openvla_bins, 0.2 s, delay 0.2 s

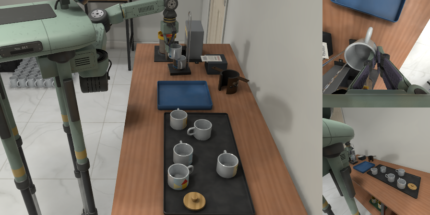R 41 -319 1721, -1 83 56, -96 14 -23, 4. Base. Camera 1674, 1 -83 -56

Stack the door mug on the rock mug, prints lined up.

138 121 144 128 120 121 0 128 128 128
